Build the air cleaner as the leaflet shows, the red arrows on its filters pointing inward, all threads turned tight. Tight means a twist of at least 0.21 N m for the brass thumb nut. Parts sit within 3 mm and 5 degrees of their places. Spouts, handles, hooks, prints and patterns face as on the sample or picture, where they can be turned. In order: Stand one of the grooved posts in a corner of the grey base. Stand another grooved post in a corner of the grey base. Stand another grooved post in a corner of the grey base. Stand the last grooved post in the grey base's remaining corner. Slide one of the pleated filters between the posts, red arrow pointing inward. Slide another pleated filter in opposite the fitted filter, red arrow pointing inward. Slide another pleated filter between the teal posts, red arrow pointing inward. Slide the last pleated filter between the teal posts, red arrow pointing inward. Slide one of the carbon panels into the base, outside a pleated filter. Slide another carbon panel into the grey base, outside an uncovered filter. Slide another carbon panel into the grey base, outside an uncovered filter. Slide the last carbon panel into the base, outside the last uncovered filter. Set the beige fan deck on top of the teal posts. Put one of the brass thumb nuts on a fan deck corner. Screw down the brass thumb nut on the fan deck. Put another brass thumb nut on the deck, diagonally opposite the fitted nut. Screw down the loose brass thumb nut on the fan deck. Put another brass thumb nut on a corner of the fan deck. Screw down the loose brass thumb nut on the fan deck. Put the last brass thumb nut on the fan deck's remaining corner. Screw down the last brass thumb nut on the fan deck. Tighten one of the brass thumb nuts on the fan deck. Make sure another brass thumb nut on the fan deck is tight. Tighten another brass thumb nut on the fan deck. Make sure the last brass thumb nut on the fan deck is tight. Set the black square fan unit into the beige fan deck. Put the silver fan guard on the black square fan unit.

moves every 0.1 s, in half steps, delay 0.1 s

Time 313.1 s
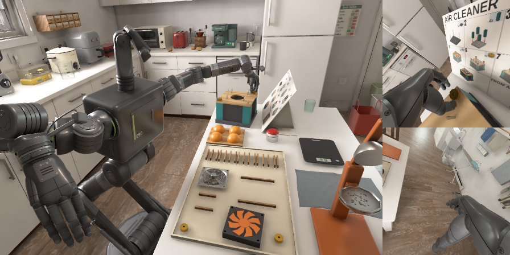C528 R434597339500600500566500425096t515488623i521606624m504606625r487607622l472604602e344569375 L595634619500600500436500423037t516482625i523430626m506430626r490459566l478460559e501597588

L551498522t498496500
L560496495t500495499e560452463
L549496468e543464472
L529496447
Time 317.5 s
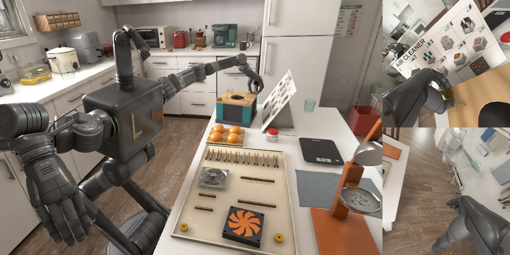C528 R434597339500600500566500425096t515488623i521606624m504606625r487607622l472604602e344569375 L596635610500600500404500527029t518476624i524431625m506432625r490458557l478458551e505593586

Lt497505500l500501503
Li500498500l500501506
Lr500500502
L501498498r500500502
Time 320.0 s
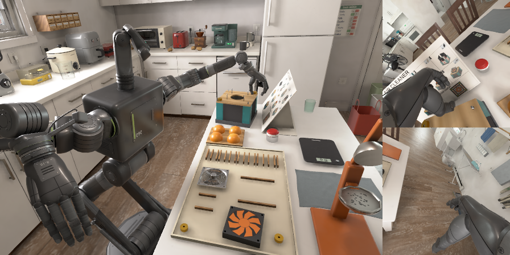C528 R434597339500600500566500425096t515488623i521606624m504606625r487607622l472604602e344569375 L590625568500600501406499535040t516481624i524426625m506426625r490459565l479461559e496602590

L483514384500510500500e505498498
L482514386500510500500e513496494
L484512386498508499500
L483514384498508499500
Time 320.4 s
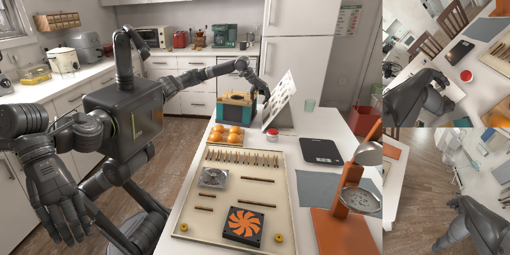C528 R434597338500600500566500425096t515488623i521606624m504606625r487607622l472604602e344568375 L586628545500600501409499542040t516481624i524426625m506426625r490459565l479461559e499600589

L483516384499510502500
L483514384499510502500
L483514384500510500500
L483514384498510499500
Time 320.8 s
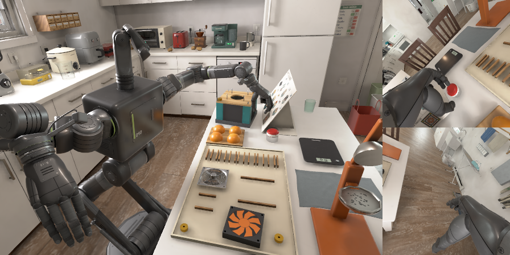C528 R434597338500600500566500425096t515488623i521606624m504606625r487607622l472604602e344568375 L582631522499600501412499547040t516481624i524426625m506426625r490459565l479461559e506592585

L483514384498510499500
L484516386500510500500
L485516385500510500500
L485514385500508500500
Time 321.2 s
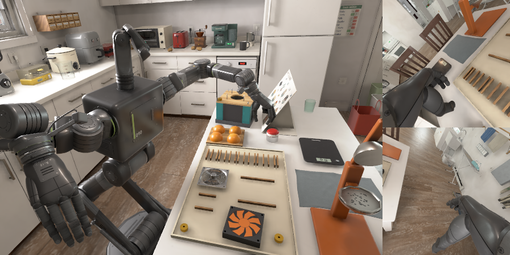C528 R434597338500600500566500425096t515488623i521606624m504606625r487607622l472604602e344568375 L578635496500600501416499554040t516481624i524426625m506426625r490459565l479461559e518583576

L484514386498508499500
L482514386498510499500e558460424
L482514386500510500500e557462415
L484514388500510500500e553468409
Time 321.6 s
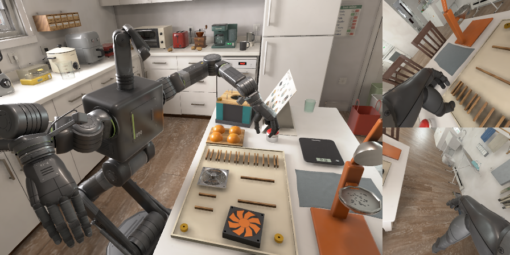C528 R434597338500600500566500425096t515488623i521606624m504606625r487607622l472604602e344568375 L575638475500600501419499559040t516481624i524426625m506426625r490459565l479461559e531575560

L484516388500508500500
L484514388498510499500
L484514386498510499500
L484514388500510500500e531492398
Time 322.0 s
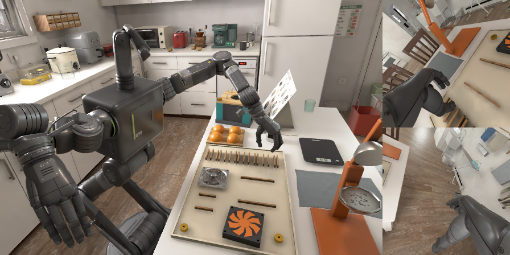C528 R434597338500600500566500425096t515488623i521606624m504606625r487607622l472604602e344569375 L572641452500600501423499564040t516481624i524426625m506426625r490459565l479461559e540572540

L484514388500508500500e524496395
L484514388498508499500e518502393
L482516388498510499500e513508391
L482512388498510499500e506510393
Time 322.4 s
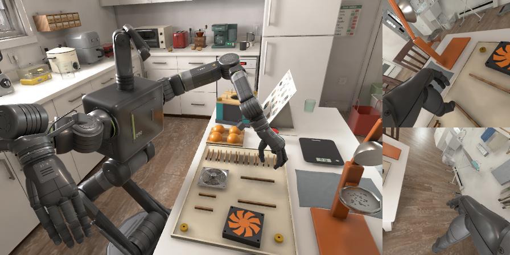C528 R434597338500600500566500425096t515488623i521606624m504606625r487607622l472604602e344569375 L568644426500600501428499570040t516481624i524426625m506426625r490459565l479461559e544572518

L482514388500510500500e499516392
L483514390500508500500e492518394
L484514388498508499500e486524394
L484516388498508499500e479528395
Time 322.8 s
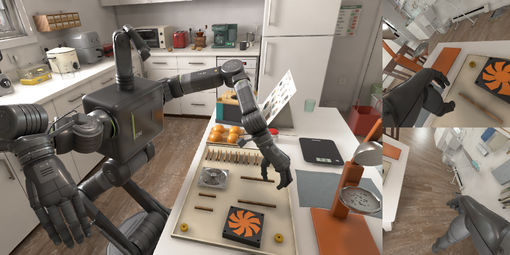C528 R434598338500600500566500425096t515488623i521606624m504606625r487607622l472604602e344569375 L564647406500600502432498573040t516481624i524426625m506426625r490459565l479461559e542576496

L483518390498508499500e472534397
L484524393e464540396
L486530404498504499500
L488538422
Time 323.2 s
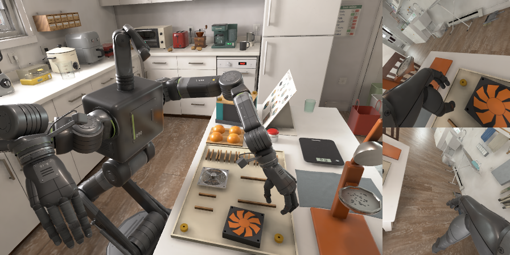C528 R434597338500600500566500425096t515488623i521606624m504606625r487607622l472604602e344568375 L561652383499600501436499577040t516481624i524426625m506426625r490459565l479461559e536584475

L495538453e474558451
L498536482e488552480
L503524499e497532497
Le499512497
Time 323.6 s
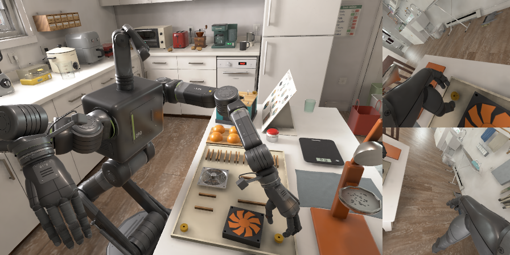C528 R434598338500600500566500425096t515488623i521606624m504606625r487607622l472604602e344568375 L559660374499600501436499577040t516481624i524426625m506426625r490459565l479461559e532593469

hold
hold
hold
hold
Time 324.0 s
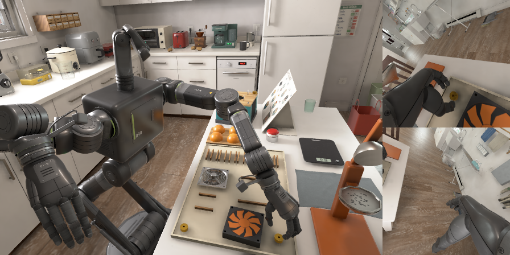C528 R434598338500600500566500425096t515488623i521606624m504606625r487607622l472604602e344568375 L560660374500600501436499577040t516481624i524426625m506426625r490459565l479461559e532594469

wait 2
L500498504
L500498506
L500498506
hold
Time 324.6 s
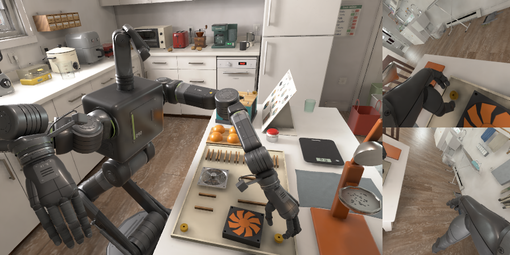C528 R434598338500600500566500425096t515488623i521606624m504606625r487607622l472604602e344568375 L560660375500600501436499577040t516481624i524426625m506426625r490459565l479461559e533593470

hold
L506512502
L510526502498500499500e498534499
L507538503e497550501
